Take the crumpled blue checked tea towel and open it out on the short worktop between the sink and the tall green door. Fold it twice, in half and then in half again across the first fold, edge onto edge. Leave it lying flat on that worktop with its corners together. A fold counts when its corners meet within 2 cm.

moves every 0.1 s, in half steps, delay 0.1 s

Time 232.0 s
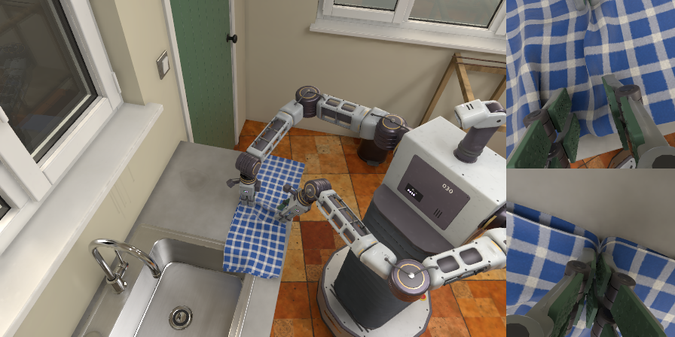C549 R498791459499600500523500597004e563721536 L533789440454587514529500596033e615738348

L502504498500500500490
L502504498500500500490
L502502500500500500491
L502502500500500500493
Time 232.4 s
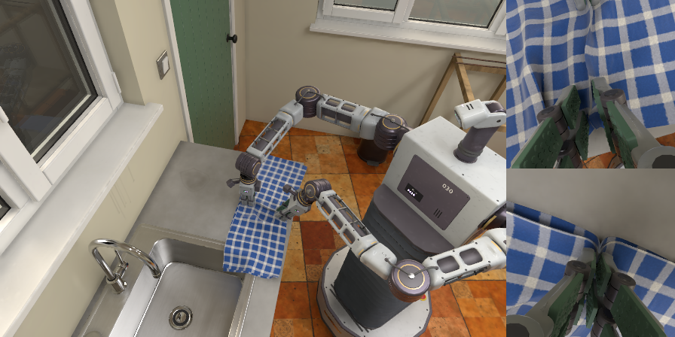C549 R498791459499600500523500597004e563721536 L533789440454587515529500596013e615738348

L504502498500500500495
L504502498
hold
hold
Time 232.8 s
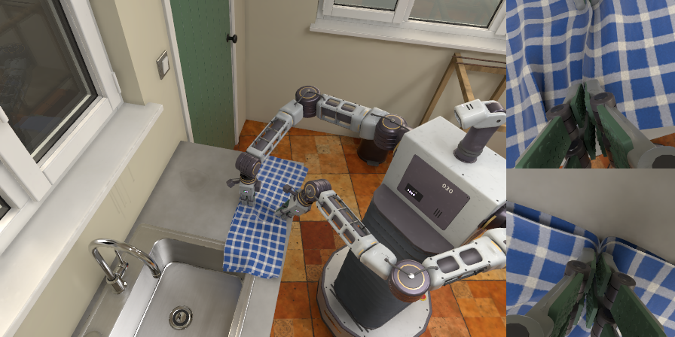C549 R498791459499600500523500597004e563721536 L533790440454587515529499596003e615739348

L502504500
hold
hold
hold
hold
L502502498
hold
hold
L502504498
hold
hold
hold
hold
hold
hold
hold
L502502498
hold
hold
L502504498
hold
hold
hold
hold
hold
hold
hold
L502502498
hold
hold
L502504498
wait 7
L502502498
hold
hold
hold
R500484500498506500500 L500484500498504500500
R494462499496514500500 L496462500496508502500
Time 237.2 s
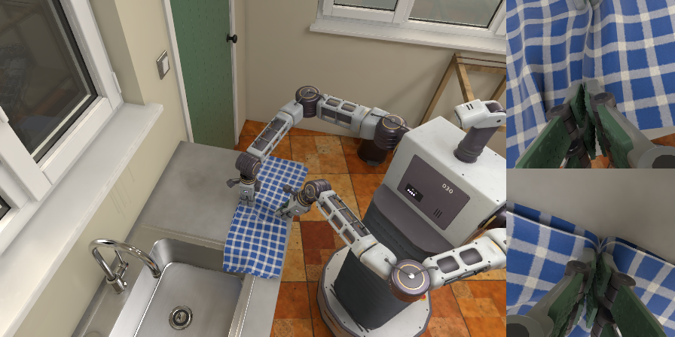C549 R498791459499600500523500597004e563721536 L533790440454588515530500596003e615739348

R487440495494518503500 L492440503494512505500
R487428491492520505500 L492430501494514505500
R485422485490518505500 L488422497495512507500
R478420482490514505500 L483420492493508507500e489456509
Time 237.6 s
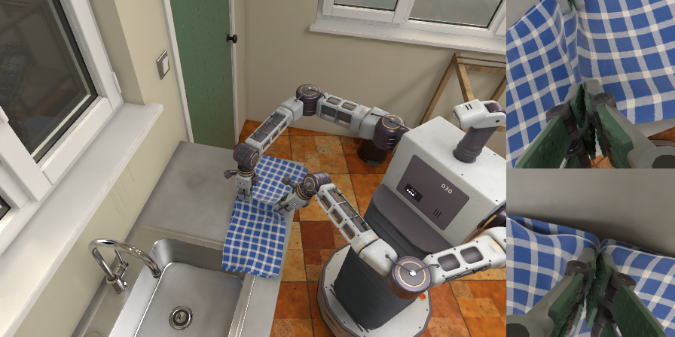C549 R495779458497600495536506593004e564719537 L530777440453587515538504592003e613734348

R470416475487506507500 L474416482491504507500e489452511
R465416467485500509500 L468414475491498509500e493450507
R462414463483498510500 L467414471491496509500
R462412461483496510500 L467414471491496509500
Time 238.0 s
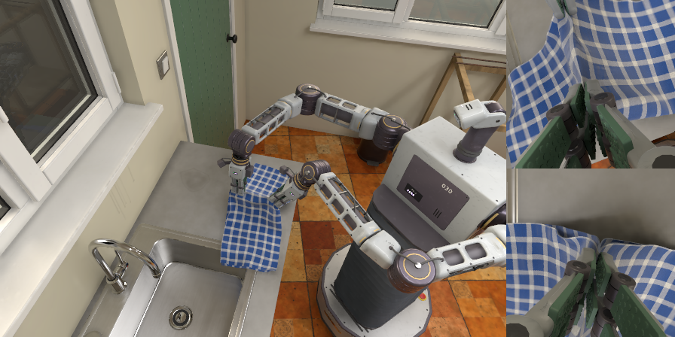C549 R487761452491599485539517591004e562717534 L524759436448585510539512591003e612723349

R462414461483496512500e479482472 L467412469491496509500e499478510
R462416461483496512500 L467414467491494509500
R462418457483496512500 L465418465489494509500e498440516
R457420452483496512500 L460420462489496511500e501434510
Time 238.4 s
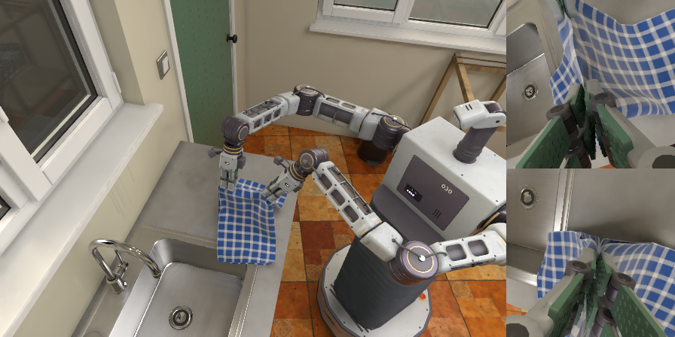C549 R478743444485595472534531589004e558713529 L516742429443582503534521592003e611716351

R457426448485496509500 L460426456489496511500
R459436446485496509500 L461438451491496509500
R459442446485498509500 L461442449491496509500
R457446444487498509500 L461446449491496509500
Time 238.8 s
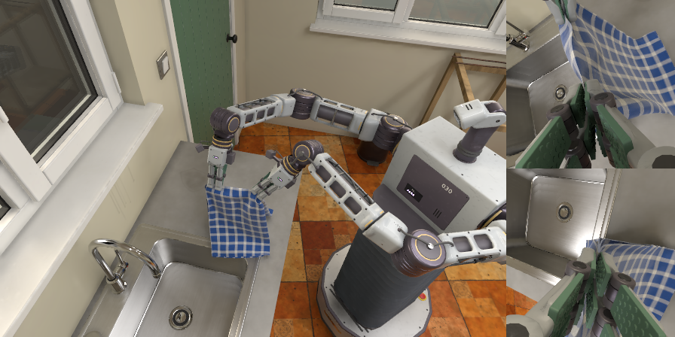C549 R468729432481590461529543585004e553710519 L506727420438578495530530590003e611705352

R458452440487498509500 L461450447491498507500
R458456438487498509500 L461454443491498507500
R458458438487498509500 L460458441491498509500
R458458436487498507500 L461458443489498509500
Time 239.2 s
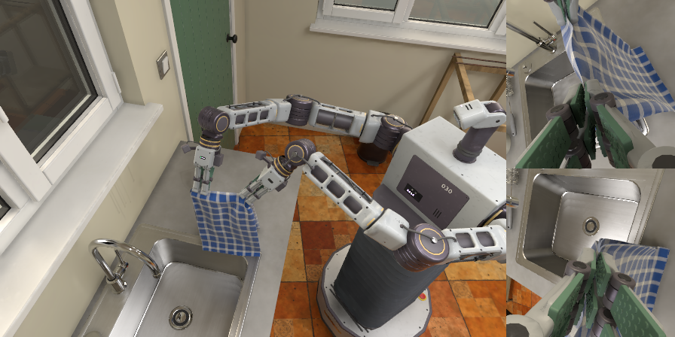C549 R458719420477585452525552581003e548707506 L497717408434575488527538589003e611700354

R458458436487500507500e488472417 L460460441489498507500
R458460438489500509500e494472412 L463460443491498507500
R465466449491500509500 L469466453493498507500
R476476462493500507500 L479474466495498507500
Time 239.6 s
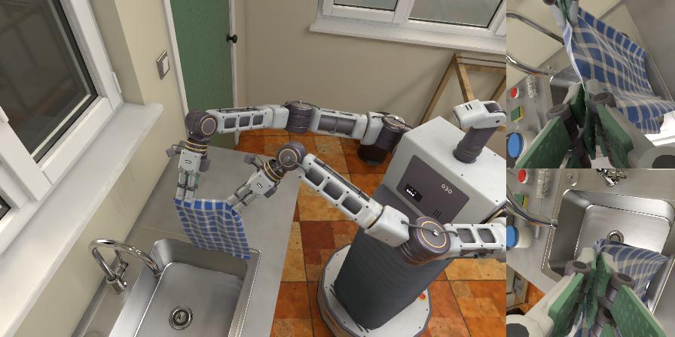C549 R449711406474579445521560577003e545702489 L487709396431571482524545586003e612696357

R488484481494500505500 L490484483
L501492494
hold
hold
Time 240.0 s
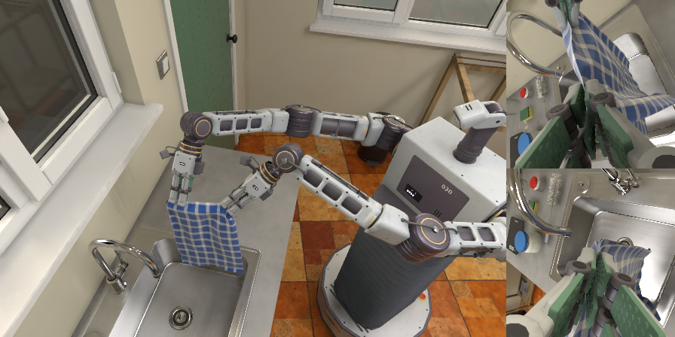C549 R445709402473577443520563575003e545700481 L485707392430569481523547585003e612695359

hold
hold
R508496497
R510496499 L508496497
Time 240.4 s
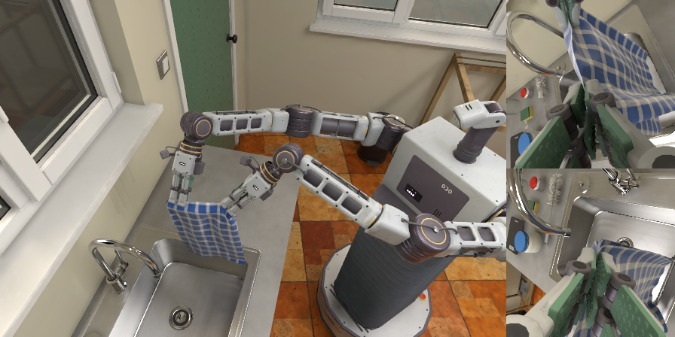C549 R445709402473577443520563575003e545700481 L485707392430569481522547585003e612695358

hold
hold
hold
hold
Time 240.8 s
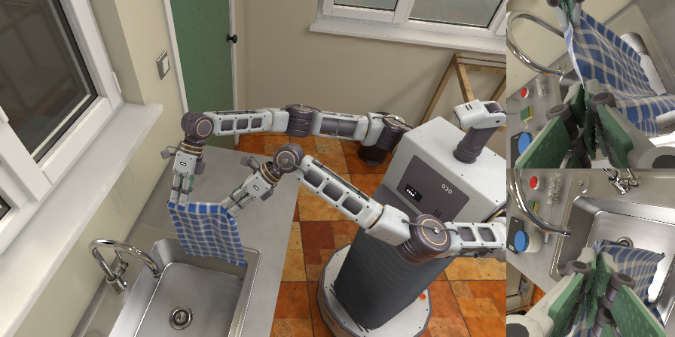C549 R446709402473577443520563575003e545700482 L485707392430569481522547585003e612695358

hold
hold
R506496499
hold
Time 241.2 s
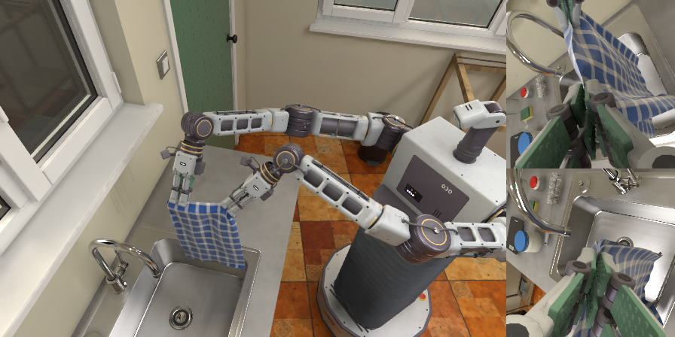C549 R446709402473577443520563575003e545700482 L485707392430569481522547585003e612695358

hold
hold
hold
hold
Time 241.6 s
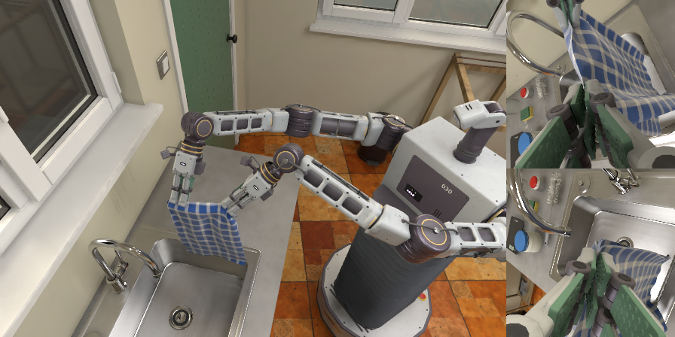C549 R446709402473577443520563575003e545700482 L485707392430569481522547585003e612695358

hold
hold
hold
hold
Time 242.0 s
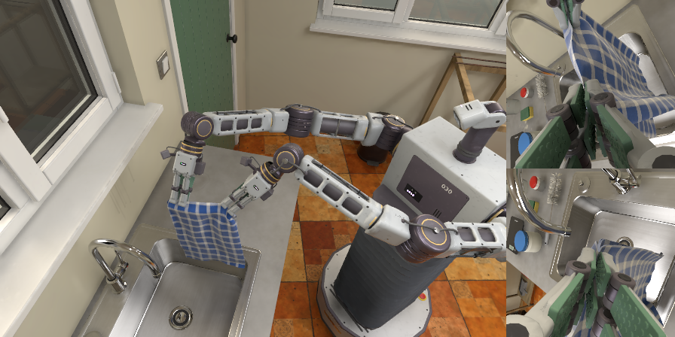C549 R446709402473577443520563575003e545700482 L485707392430569481522547585003e612695358

hold
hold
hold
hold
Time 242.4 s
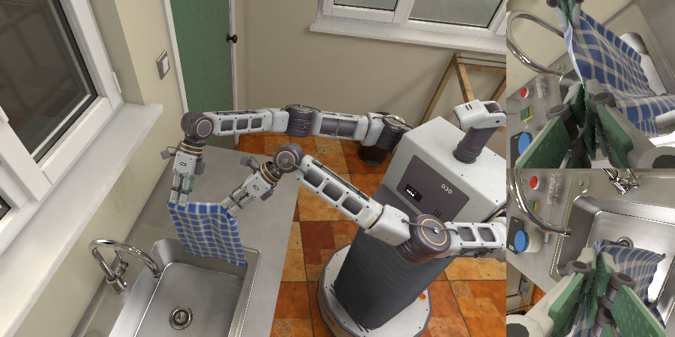C549 R446709402473577443520563575003e545700482 L485707392430569481522547585003e612695358

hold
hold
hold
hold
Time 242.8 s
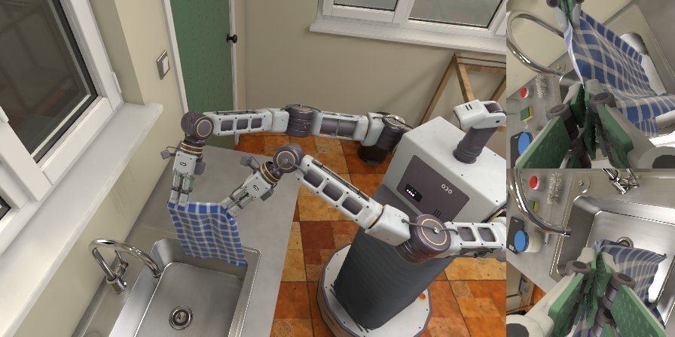C549 R446709402473577443520563575003e545700482 L485707392430569481522547585003e612695358

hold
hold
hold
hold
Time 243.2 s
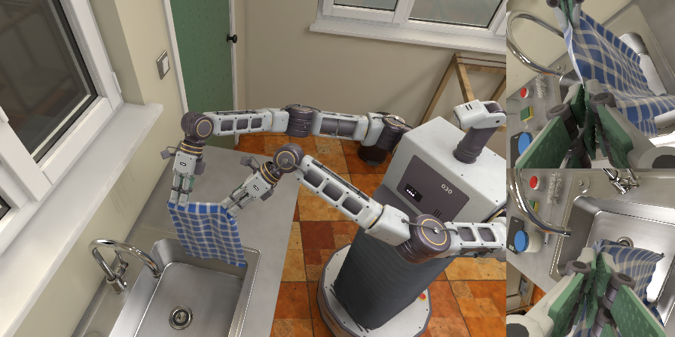C549 R446709402473577443520563575003e545700482 L485707392430569481522547585003e612695358

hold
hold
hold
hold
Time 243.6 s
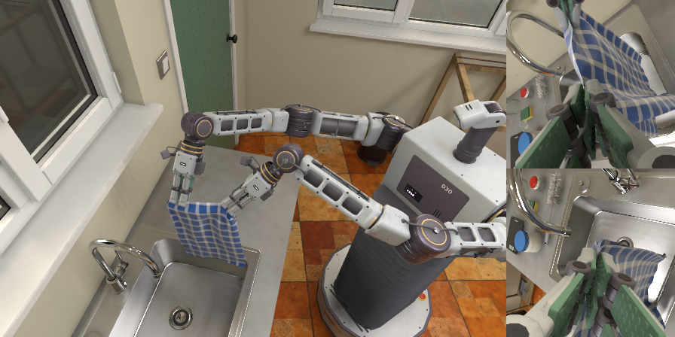C549 R446709402473577443520563575003e545700482 L485707392430569481522547585003e612695358

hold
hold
R502500496498500500500 L501502494504500500500
R499504490496500500500 L499508488510500499500
R497510486496500502500 L494514482516500499500
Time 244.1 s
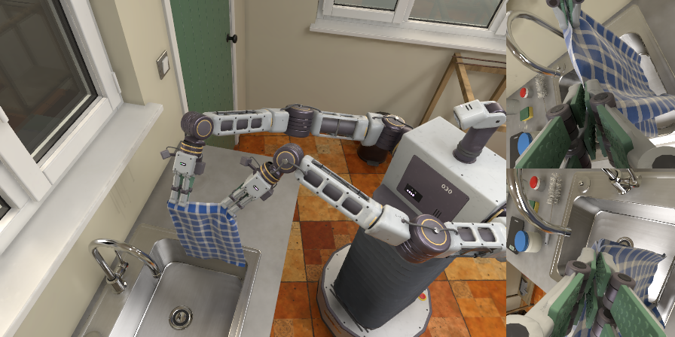C549 R446709402473577442520563575003e545700481 L485707392430569481523546586003e612695358

R495512484496500502500 L492516483520502498500
R495514486496500502500 L494520482522502498500
R497518490494500503500 L497522484522502498500e495514494
R499530494494502503500 L497534486526500494500
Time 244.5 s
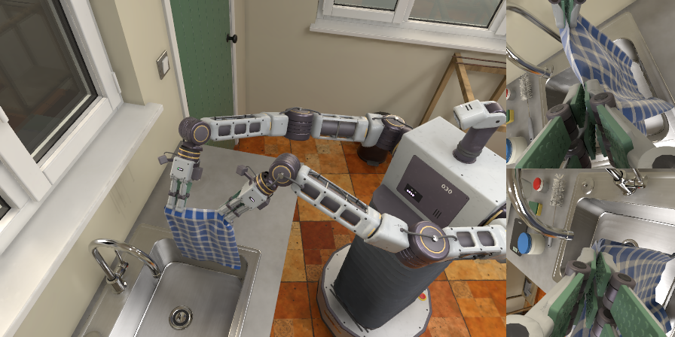C549 R443713399472575440519565573003e545702479 L482712389431572492524533591003e611699355

R502544498494502503500 L497546488529500491500
R502554500494500503500 L499558490533500489500
R502560504 L501562492533500489500
R506562501496500500500e497530512 L503562492533500487500
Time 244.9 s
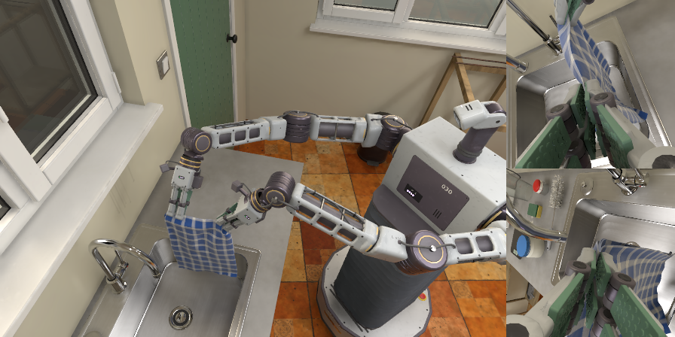C549 R442722398470572437519569570003e544709483 L481722386436576508525512596003e611704352

R506558501496500500500 L503560492533500487500
R506558503494500503500 L503560494533500487500
R504558504 L503560494531500489500
R504548504496500500500 L504548496527500489500
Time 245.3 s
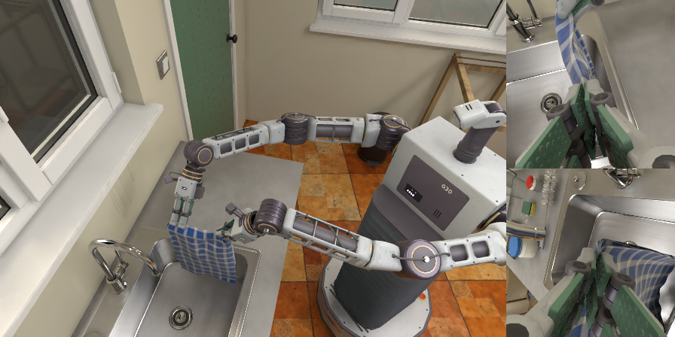C549 R442737399470570435518571568003e544716489 L480736384444578527525485596003e610712353

R506534501 L506534495521500492500
R506516499 L508516497
R506502499
L512494499
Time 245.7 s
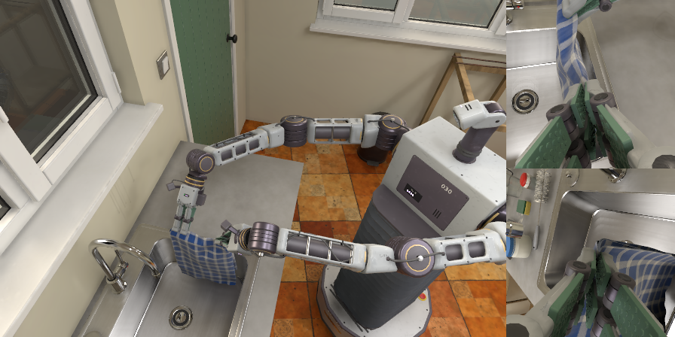C549 R442746399470569434518572567003e545721491 L478745384448576539524469592003e610715356

L512494499500500500500
hold
hold
hold
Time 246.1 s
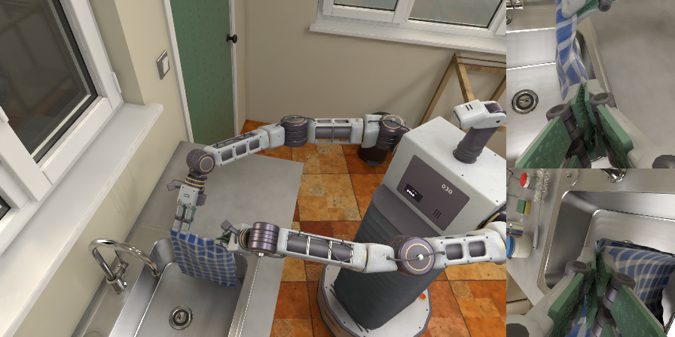C549 R442745399470569434518572567003e545721491 L479745384448576539524469592003e609714357

hold
hold
R504492500
hold
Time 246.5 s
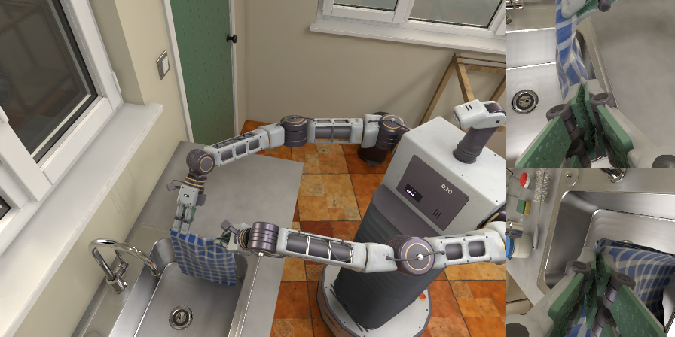C549 R442745399470569434518572567003e545721491 L479745384448576539524469592003e609714357

hold
hold
L512496499
hold
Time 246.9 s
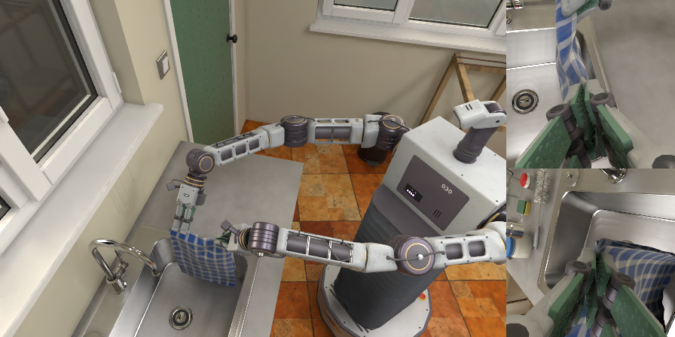C549 R442745399470569434518572567003e545721491 L479745384448576539524469592003e609714357

hold
hold
hold
hold
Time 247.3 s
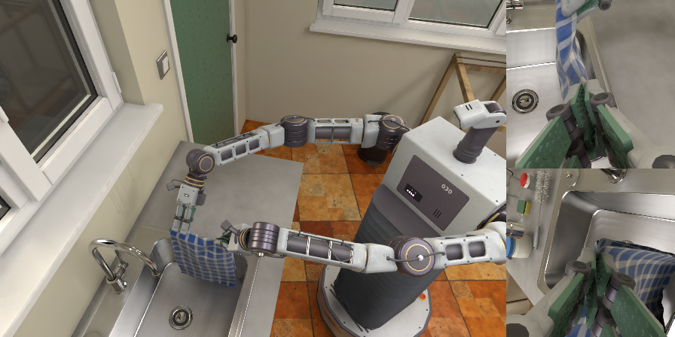C549 R442745399470569434518572567003e545721491 L479745384448576539524469592003e610714357

R510496519498500502500 L516498519
R516498541 L522498540
R520500560 L527498558
R522500566500498500500 L528498566
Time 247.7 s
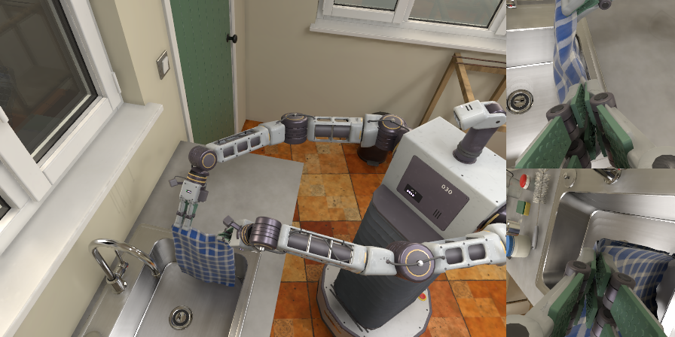C549 R444745405469568434518572567003e545722496 L481745389448576539524470592003e610717354

R523502570 L528502568502502502500e500514502
R522506568498498500500 L526506566
R524510566e517502553 L526508560
R524514566e521500552 L528510560
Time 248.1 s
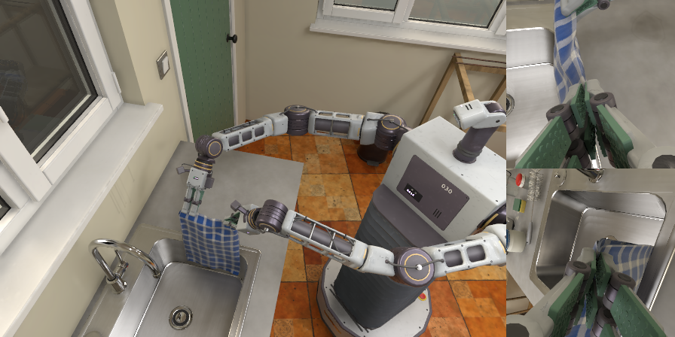C549 R448747420470568433517573566003e549724511 L485747404448576539525469592003e611722352

R526514566498500498500e523508548 L528512560502500502500
R528520566e524512546 L527518558502502502500
R526524562498500498500e526508544 L527524552
R527528558496500500500 L529524550500502502500
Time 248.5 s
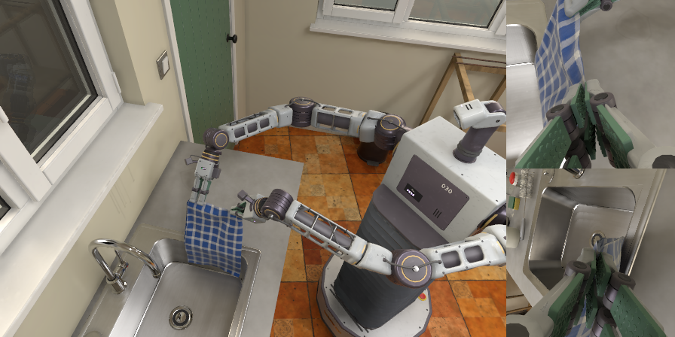C549 R453752434470568433518573566003e556725524 L490751417447575540525469592003e611726353

R529532556 L529528550502504502500
R527532554498502498500 L526528546502504502500
R522526546 L524526538
R519520534 L519518528500502502500
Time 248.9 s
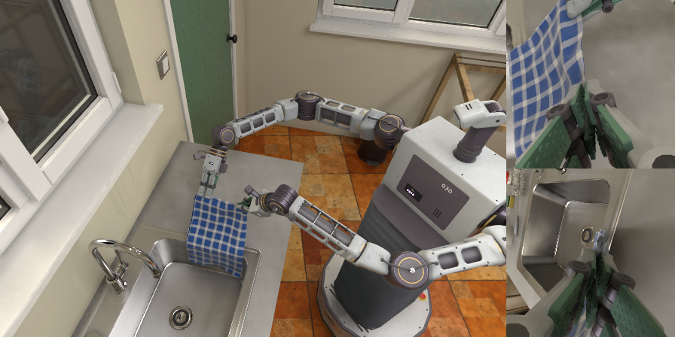C549 R458759446470566432519575564003e563725535 L495758427447574541527469591003e612731353

R512508517 L511506515
hold
hold
hold
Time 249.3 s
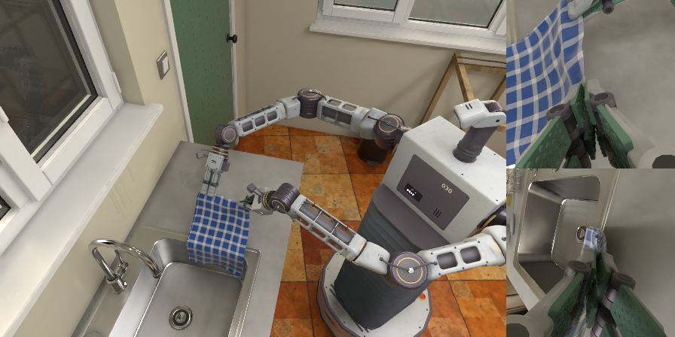C549 R459762450470566431519575564003e566724538 L496760430447574542528469591003e612733354

R504496500
hold
hold
R504496500 L504494502
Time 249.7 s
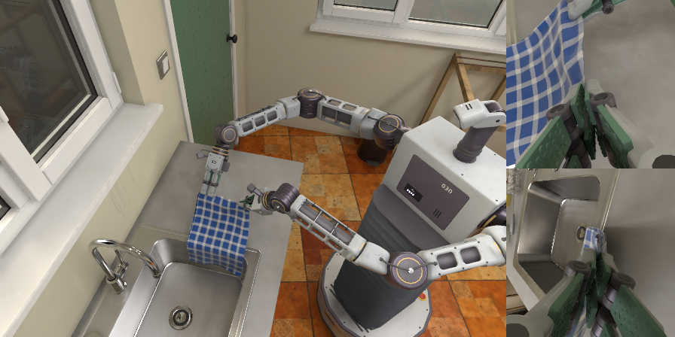C549 R460762450470566432519574564003e566724539 L496760430447574542528469591003e612733354

hold
hold
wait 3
R509506513498502500500 L511508511500500502500
R517518527 L516518523
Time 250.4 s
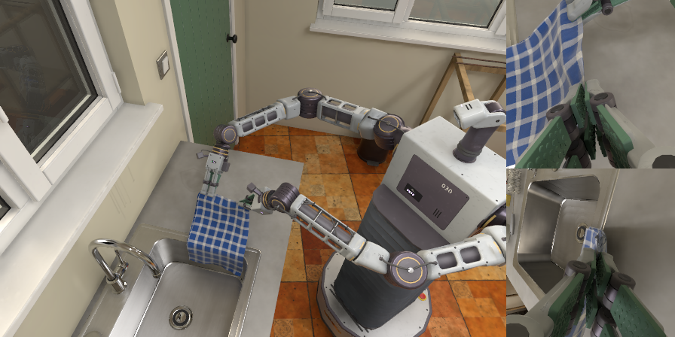C549 R460762450470566432519574564003e566724539 L496760431447574542528469591003e612733354

R524528540496500500500 L521528534500500504500
R526532546 L526530542502500504500
R529534550498500498500 L528534544502502504500
R529532548498500498500 L526532542503502506500e503518512
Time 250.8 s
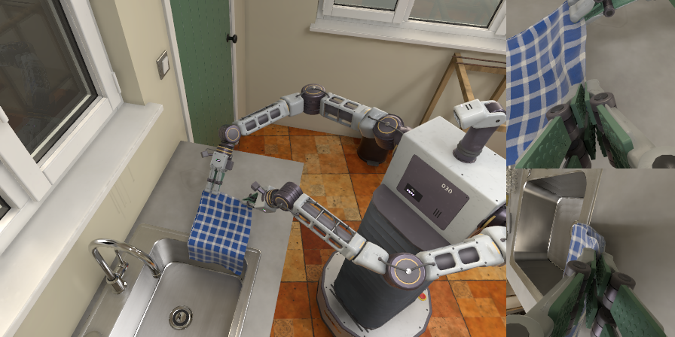C549 R463768458469565430520576562003e571723544 L500766438446573542529469591003e613737355

R529530550496502498500 L526530542
R531528547 L528526542502500504500
R533526549 L532524543502502504500
R533522551498500498500 L532520543503502506500
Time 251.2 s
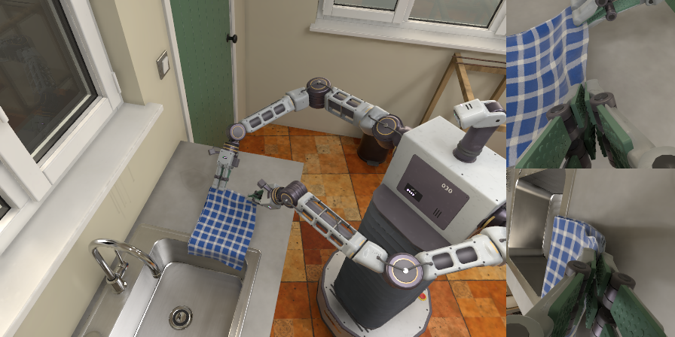C549 R469776468470564429521577560003e578719550 L505773447444570543531469590003e614741357

R533518549498502498500 L532518543502502504500
R533518549 L532516543502504504500
R535518549498502500500 L532514543500504504500
R535514549 L534514543500502504500
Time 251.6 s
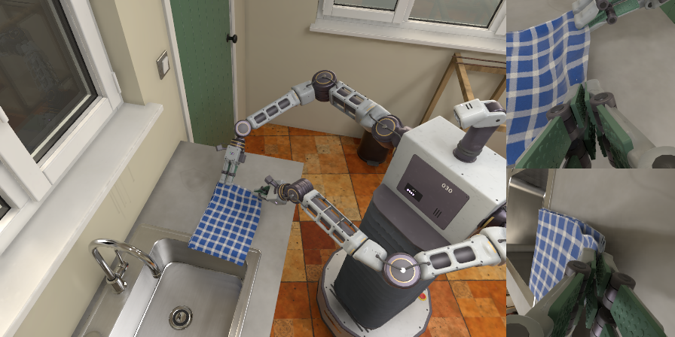C549 R476781479469563429522577559003e584714555 L511778457442568546533469589003e615746359

R534512545498502498500 L534510539500502504500e501508516
R534508541498504498500 L531510533500504504500e499506514
R533506535 L531506529e501506512
R533504535500502500500 L531506529500504502500
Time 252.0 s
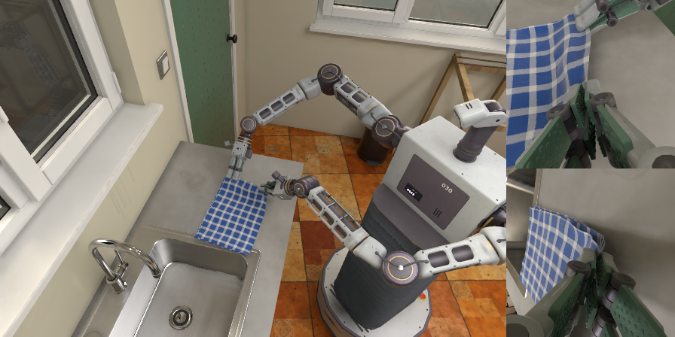C549 R483785489468562429524578558003e590708558 L517781466441566547536470588003e615748361

R533502533498502500500e521494510 L531504529500504502500
R531502533498504500500e525498512 L531502529500504502500
R533500533e525502512 L531502529500504500500
R533500533500504500500e527500512 L529502527500504500500
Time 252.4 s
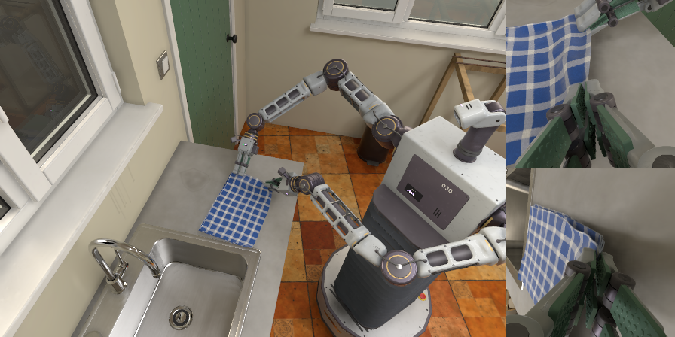C549 R489786497467562429525579556003e596705561 L523783472442565548539470587003e616750363

R528500525e521500508 L526502522500504502500
R520500518498502498500e513504505 L520500516
R513500511 L511500507500502500500
hold
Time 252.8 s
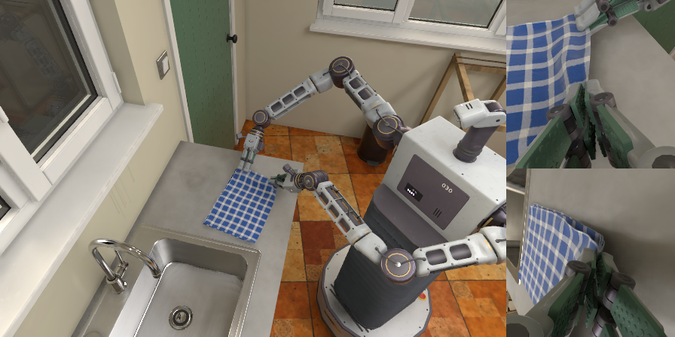C549 R495787503465561429527579555003e602704563 L528784477442565550541471586003e616751365

hold
hold
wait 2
R502496500
R500496500
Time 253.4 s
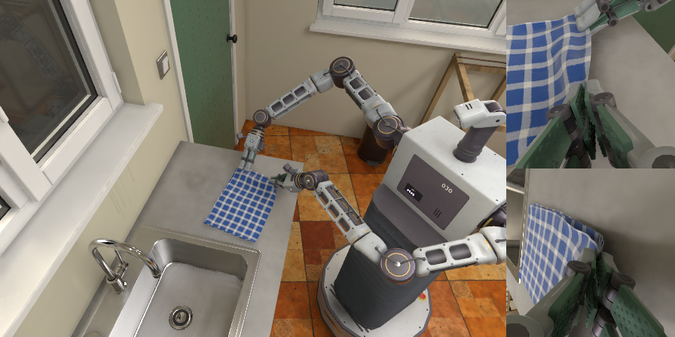C549 R495787503466561429527579555003e603704564 L528784478443565550542471586003e616751365

hold
hold
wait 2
R502496500500500502518 L502496498500500500523
hold
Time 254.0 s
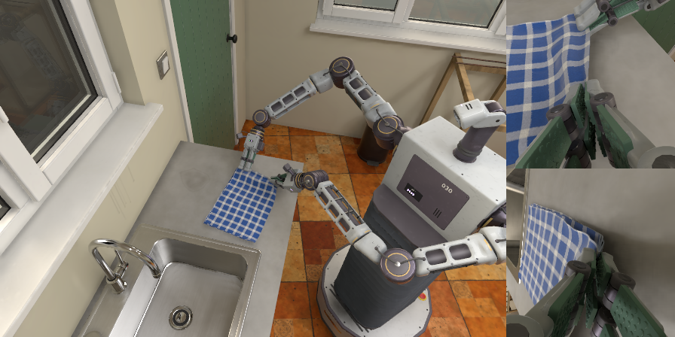C549 R495787503466561429527579555003e603704564 L528784478443565550542471586003e616751365

L504496500
R504496498
hold
hold
R506492503 L506496501
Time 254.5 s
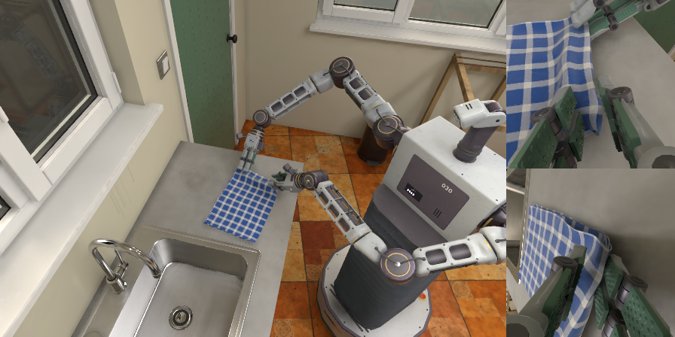C549 R495787503465561429526579555022e603704564 L528784478443565550542471586026e616751365

R509484513e506506503 L510496503
R512472521e521508508 L517494508
R513464527500498504500e523506508 L521494510
R508466523503492510500e514504505 L525492510
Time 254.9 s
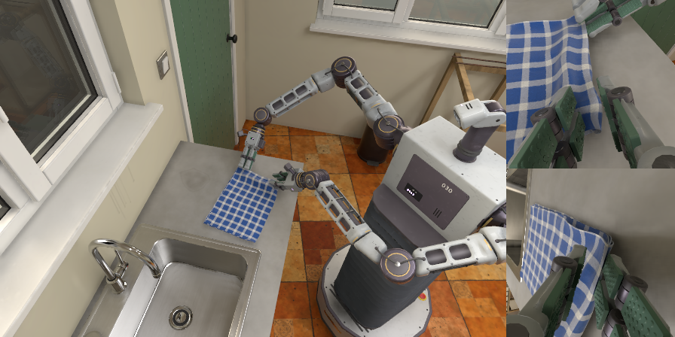C549 R496785506465561429526579555022e606705565 L530784479443565550542471586026e617751365

R493468513506486520500 L524486504500498502500
R478470502507480528500 L522476494498496504500
R473474494507478529500 L518470480496494504500
R471476489507480529500 L513464471497494506500
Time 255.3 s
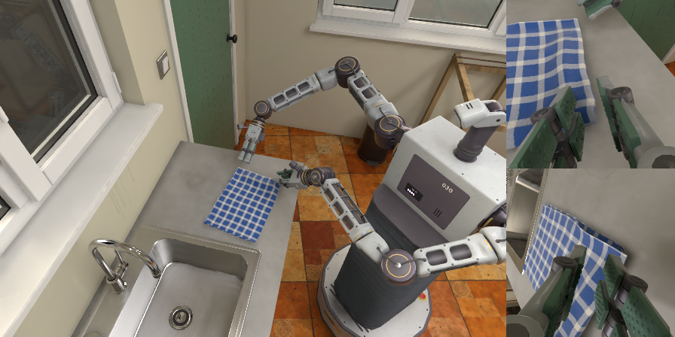C549 R494778509464559428510580560022e608706565 L534782479441565549541472587026e617752364

R466480483507480529500 L511464465497492506500
R463484473507480529500 L504468459495492507500
R456490464505480530500 L498476456495492507500e498488476
R452494456505480530500 L489484451495490509500e500490474
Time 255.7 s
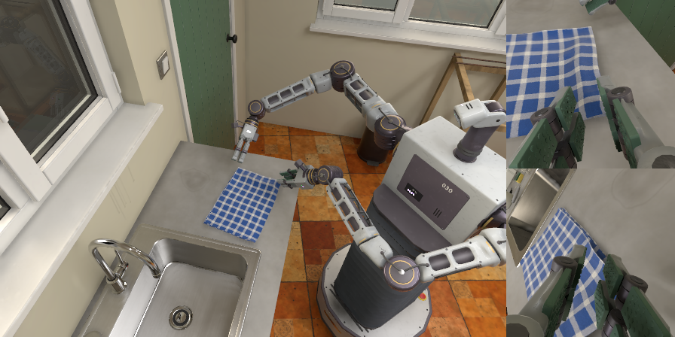C549 R486775506463555425483576563022e602710564 L536775472436563543537476590026e617751358

R449496452507480528500 L485490449495490509500e504496476
R447494451507480529500 L483494447497490508500e506498475
R447494449507480529500 L481496446495490509500
R449496450507482529500 L481498450495492509500
